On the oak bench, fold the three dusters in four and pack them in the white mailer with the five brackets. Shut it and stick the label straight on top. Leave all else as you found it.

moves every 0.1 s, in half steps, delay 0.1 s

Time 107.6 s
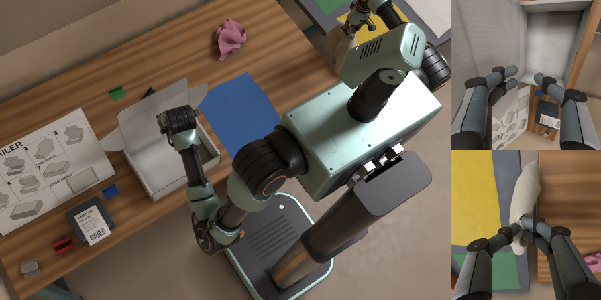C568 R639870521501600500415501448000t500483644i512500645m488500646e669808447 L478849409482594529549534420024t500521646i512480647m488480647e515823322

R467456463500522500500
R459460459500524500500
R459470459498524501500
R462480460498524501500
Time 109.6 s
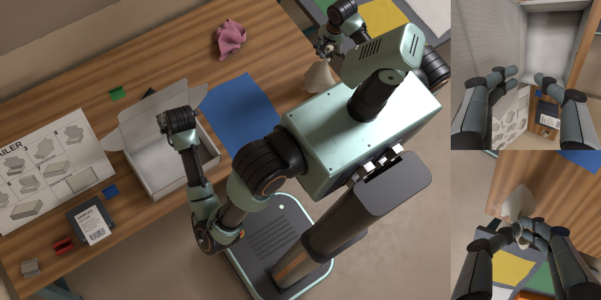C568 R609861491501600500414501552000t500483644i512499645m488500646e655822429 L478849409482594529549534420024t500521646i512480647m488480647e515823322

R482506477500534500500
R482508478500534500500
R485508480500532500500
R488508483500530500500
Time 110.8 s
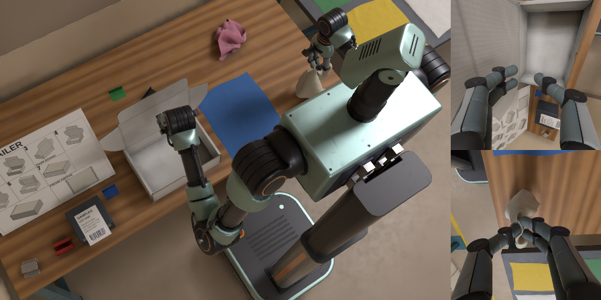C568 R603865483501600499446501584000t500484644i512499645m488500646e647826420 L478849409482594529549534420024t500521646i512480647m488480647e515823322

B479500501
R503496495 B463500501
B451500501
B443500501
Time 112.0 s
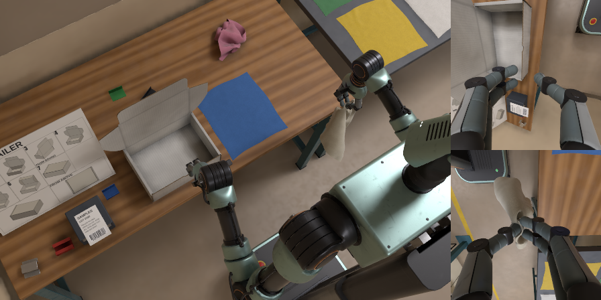C568 R625864445500600500445500584000t500484644i512499645m488500646e670826384 L502849370481594529550535421024t500521646i512480647m488480647e538823285

hold
hold
hold
hold
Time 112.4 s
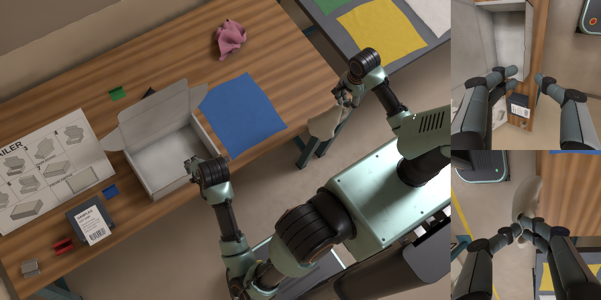C568 R624865448501600499445501584000t500484644i512499645m488500646e669826385 L500850372482594529550534421024t500521646i512480647m488480647e538823286

hold
hold
hold
hold
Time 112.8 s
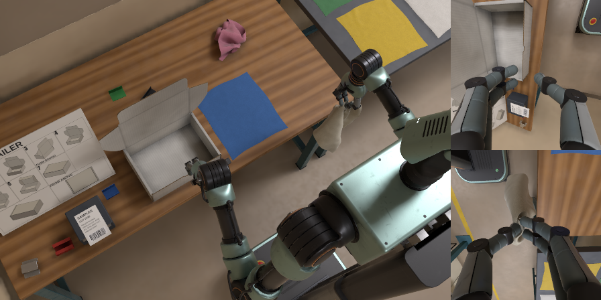C568 R624865447501600499445501584000t500484644i512499645m488500646e669826385 L501849371482594529550534421024t500521646i512480647m488480647e538823285

hold
hold
R503498497
hold
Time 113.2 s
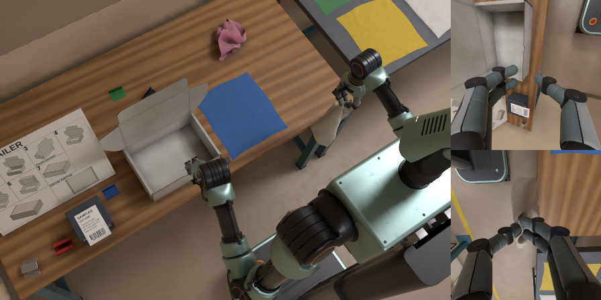C568 R624865447501600499445501584000t500484644i512499645m488500646e670826385 L501849371482594529550534421024t500521646i512480647m488480647e538823285

hold
hold
hold
hold
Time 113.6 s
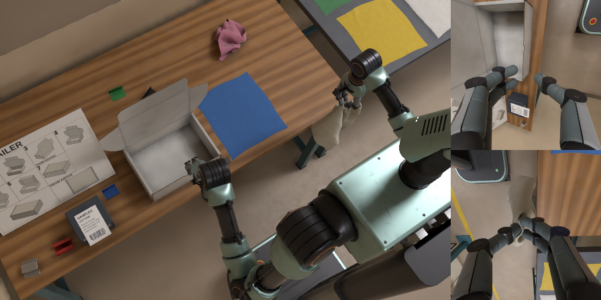C568 R624865447501600499445501584000t500484644i512499645m488500646e670826385 L501849372482594529550534421024t500521646i512480647m488480647e538823285

hold
hold
L501498497
hold
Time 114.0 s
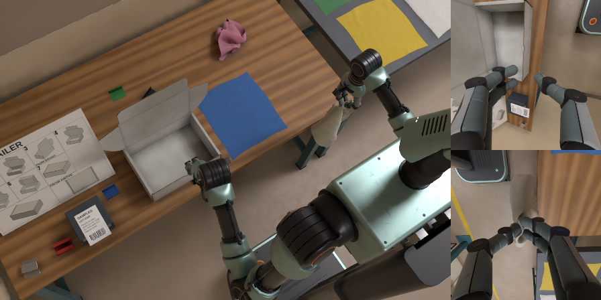C568 R624865447501600499445501584000t500484644i512499645m488500646e670826385 L501849371482594529550534421024t500521646i512480647m488480647e538823285

hold
hold
hold
hold
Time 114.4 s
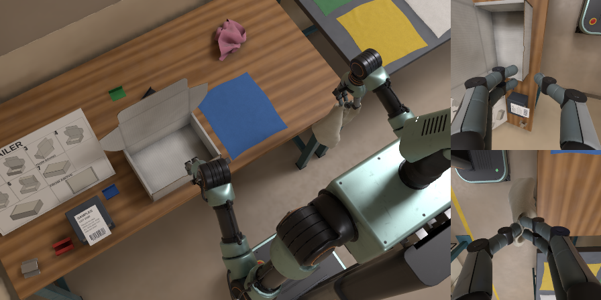C568 R624865447501600499445501584000t500484644i512499645m488500646e670826385 L501849371482594529550534421024t500521646i512480647m488480647e538823285

hold
hold
hold
hold
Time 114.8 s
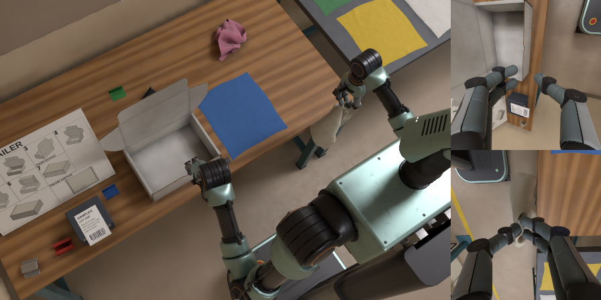C568 R624865447501600499445501584000t500484644i512499645m488500646e670826385 L501849371482594529550534421024t500521646i512480647m488480647e538823285

hold
hold
hold
hold
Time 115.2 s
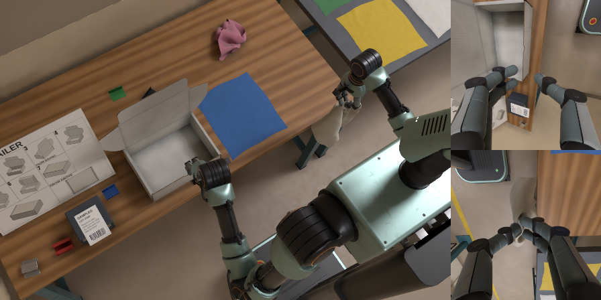C568 R624865447501600499445501584000t500484644i512499645m488500646e670826385 L501849371482594529550534421024t500521646i512480647m488480647e538823285

hold
hold
hold
hold
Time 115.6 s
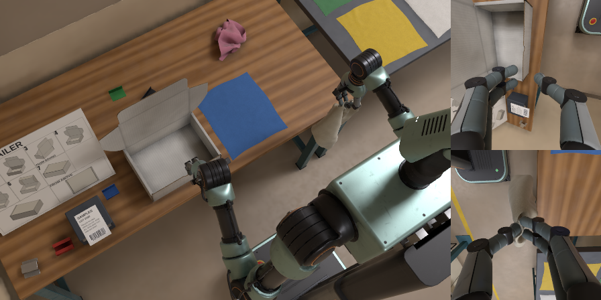C568 R624865447501600499445501584000t500484644i512499645m488500646e670826385 L501849371482594529550534421024t500521646i512480647m488480647e538823285

hold
hold
hold
hold
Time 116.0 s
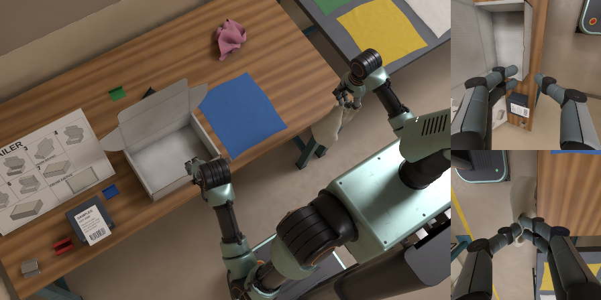C568 R624865447501600499445501584000t500484644i512499645m488500646e670826385 L501849371482594529550534421024t500521646i512480647m488480647e538823285

hold
hold
hold
hold
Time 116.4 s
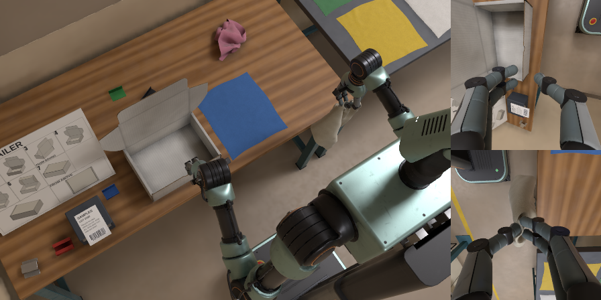C568 R624865447501600499445501584000t500484644i512499645m488500646e670826385 L501849371482594529550534421024t500521646i512480647m488480647e538823285

hold
hold
hold
hold
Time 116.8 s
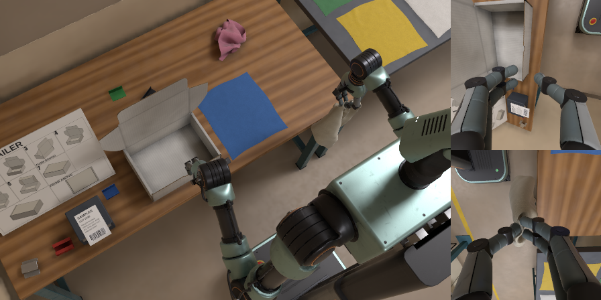C568 R624865447501600499445501584000t500484644i512499645m488500646e670826385 L501849371482594529550534421024t500521646i512480647m488480647e538823285

hold
R499498496501498502500t500517493i500489494m500485492 Lt500505500i500495500m500495500
R498496494501494502500t500525487i500483490m500479487 L504500499501500497500
R496496493499488504500t500526487m500478487 L506500500504500492500
R491494490500482506500t500526486i500482489 L508502499505502490500
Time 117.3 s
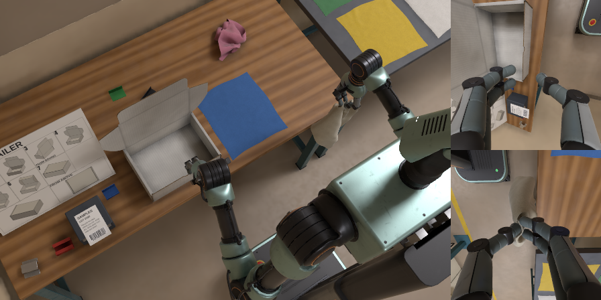C568 R624865446500600499443500582000t500484644i512499645m488500646e670826384 L501849372483594529551534421032t500525646i512476647m488476647e538823285

R487494487501476510500 L509504501506502487500
R485492486501474510500 L511504501508502487500
R487492485499474511500 L511502503508502487500
R485490486499474511500 L511502503506502487500
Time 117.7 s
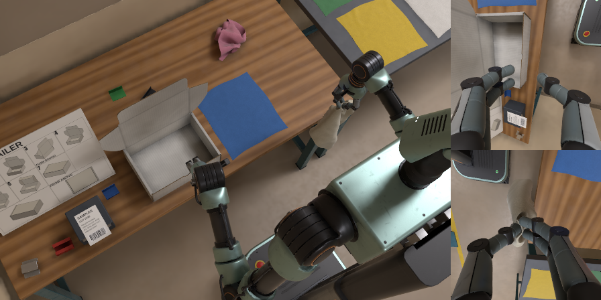C568 R621864444493600499430496571000t500484644i512498645m488501647e671826383 L503850372492594534553533422034t500526646i512475647m488475647e533820281

R486490488500472513500 L511504503506502485500
R486490488500474513500 L511504503508502485500
R487490485499472511500 L509504503508502485500
R485490486501474510500 L511504501508500485500
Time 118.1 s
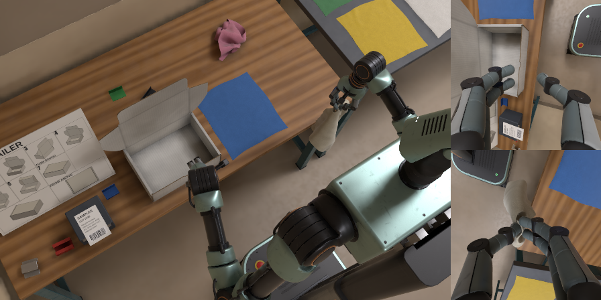C568 R617862441485599497416489554000t500484644i512498644m488501647e672825382 L506852373503592539555531423034t500526646i512475647m488475647e527816277

R485490486501474510500 L511504501508500487500
R485488486500472513500 L511502501508502487500
R485488486500472513500 L511502503506502485500
R485488486499472511500 L511504503506502485500
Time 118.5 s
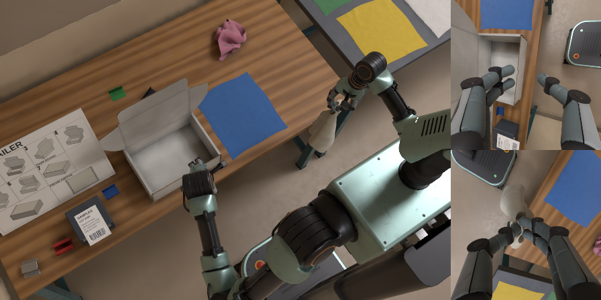C568 R614860439478597494409482538000t500484644i512498644m488501647e673825382 L508852374511590543558529424034t500526646i512475647m488475647e525814274

R485490486499474511500 L512504504508502487500
R483488487499474511500 L511504503508502487500
R485486486501474510500 L511504501508502485500
R483486487502472512500 L511504501508502485500
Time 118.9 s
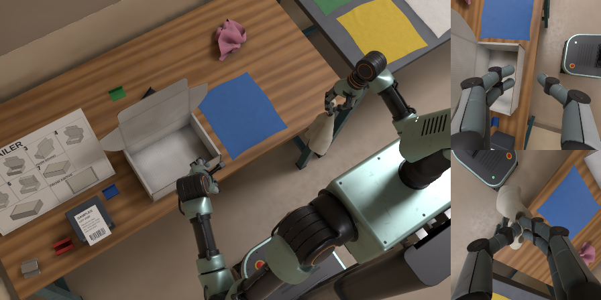C568 R610858436473596489405475520000t500484644i512498644m488501647e672825383 L510853375521586547560527424034t500526646i512475647m488475647e523812272

R485488486500472513500 L511504501506502487500
R483486487499472511500 L511504503506502487500
R486486488499474511500 L512504504508500485500
R484486489501474510500 L511504503508500485500
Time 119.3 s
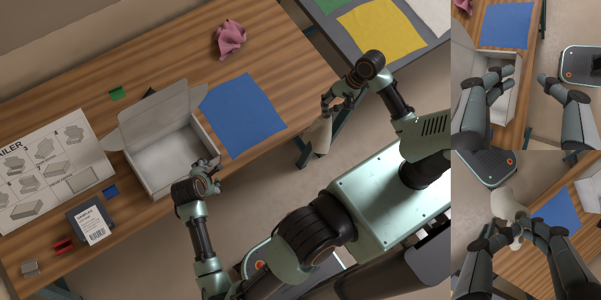C568 R605855433467593483406467499000t500484644i512498644m488501647e670826384 L512855376531580551562524425034t500526646i512475647m488475647e522811271

R483486487501472510500 L511504501508502487500
R482486485502472512500 L511504503506502487500
R484486484504476513500 L511504503506502485500
R484484484509478514500 L514504504508502485500
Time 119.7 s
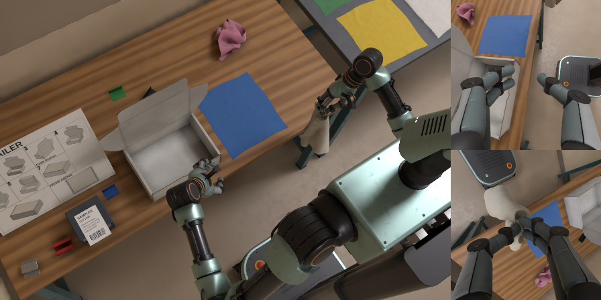C568 R601852430464591478411459481000t500484644i512498644m488501647e668826384 L515856377540574554563521425034t500526646i512475647m488475647e522811271

R484484484509478516500 L513504502508502487500
R482484485512478517500 L513504502508502487500
R484484484512480517500 L511502503506500487500
R484484484511480515500 L509504503506500485500
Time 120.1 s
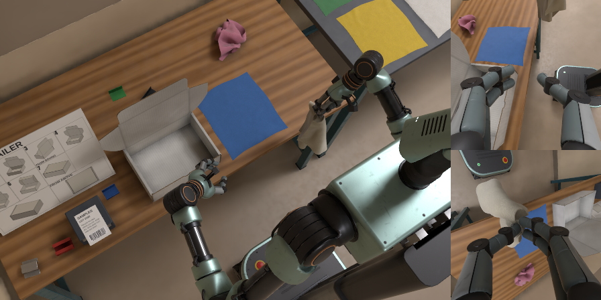C568 R597849427457588479420452464000t500484644i512498644m488501647e667827380 L517857378547566558564519426034t500526646i512475647m488475647e523812272

R482482485511478515500 L511504503508502485500
R482482485511478515500 L511504503508502487500
R482480485512478517500 L511504503506502487500
R484480484512478517500 L513504502506502485500
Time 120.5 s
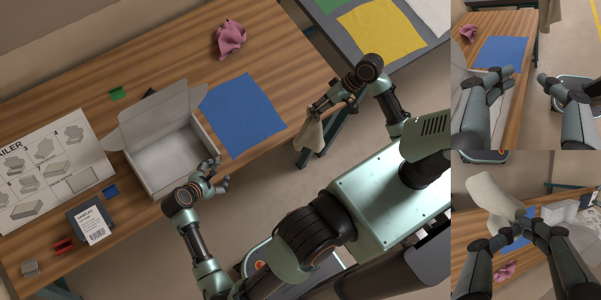C568 R594846425451585479431448450000t500484644i512498644m488501647e666827378 L519858378554559560565516426034t500526646i512475647m488475647e524813273

R484480484511480515500 L513504502508502485500
R482480485511480515500 L511504503508500487500
R482480485512478517500 L511504503506500487500
R482480485512478517500 L511506503506502487500
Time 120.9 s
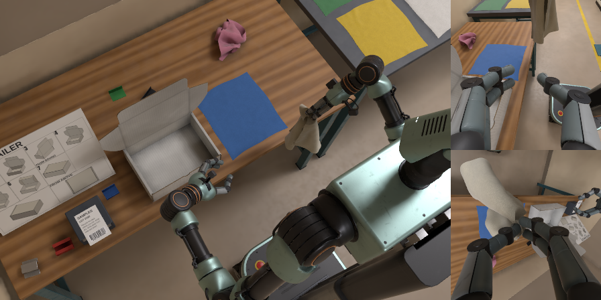C568 R589841421444580478448446434000t500484644i512498644m488501647e664827376 L521859379560549563566513426034t500526646i512475647m488475647e527815276

R482478485512478517500 L514506504508502485500
R482478485511480515500 L514504504508502485500
R482476485511478515500 L513504502506502487500
R482476483511478515500 L511504503506502487500
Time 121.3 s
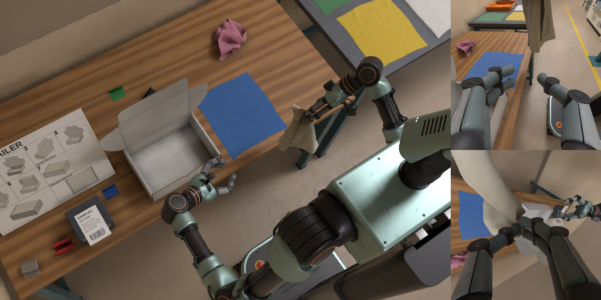C568 R585837419440576476463447424000t500484644i512498644m488501647e662828374 L524860380566540564566510426034t500526646i512475647m488475647e528817278

R480476483512478517500 L511506503506502485500
R480478485512480517500 L511506503506502485500
R480476485512478517500 L513504502506502487500
R482474485511478515500 L514504504508500487500
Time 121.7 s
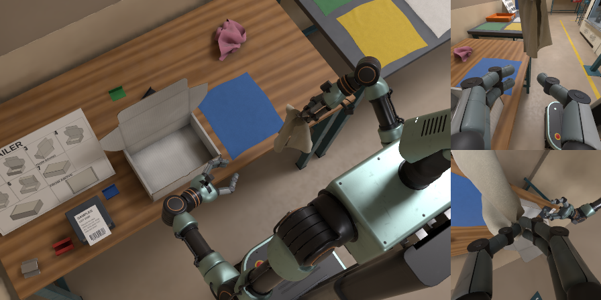C568 R580833416435571473482451415000t500485644i512498644m488500646e657828373 L526861381570530565566506425034t500526646i512475647m488475647e530819282

R482474483512478517500 L512504504508500487500
R482474483512480517500 L512506504506502485500
R482476485511482513500 L511504503506502487500
R486480488510484511500 L511502501505502490500
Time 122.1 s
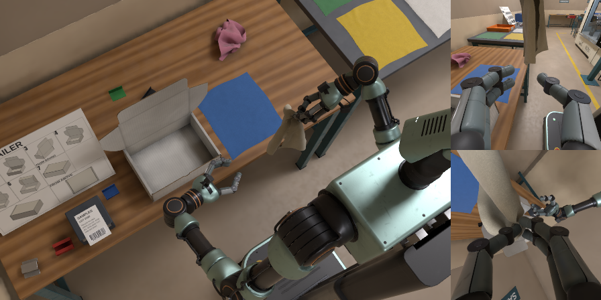C568 R576827412432566469501457410000t500485644i512498644m488500646e653828371 L528862382573520565566503425034t500526646i512475647m488475647e532821286

R491486490507488508500 L509502501504500492500
R496490493504492505500
R499494496501496504500 L504500499501500497500
hold
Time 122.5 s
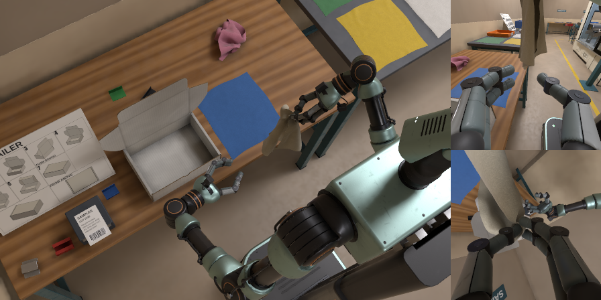C568 R574825411431564466510462408000t500486643i512498644m488499646e648827371 L529863382574515566566502425034t500526646i512475647m488475647e533822288

hold
hold
hold
hold
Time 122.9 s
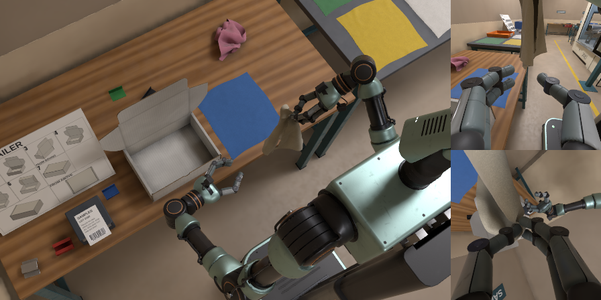C568 R574825411431563466510462408000t500486643i512498644m488499646e648827371 L529863382574514565566502425034t500526646i512475647m488475647e533822288

R504498499
hold
hold
hold
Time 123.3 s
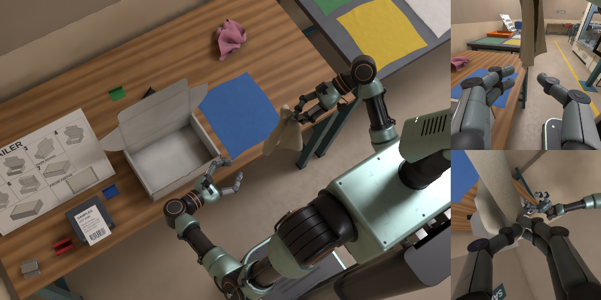C568 R574825411431563466510462408000t500486643i512498644m488499646e649827371 L529863382574514565566502425034t500526646i512475647m488475647e533822288

hold
hold
hold
hold
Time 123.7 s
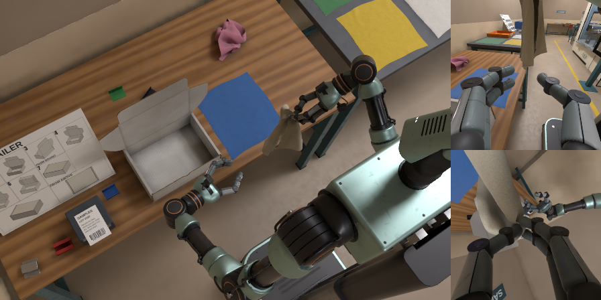C568 R574825411431563466510462408000t500486643i512498644m488499646e649827371 L529863382574514565566502425034t500526646i512475647m488475647e533822288

hold
hold
hold
hold
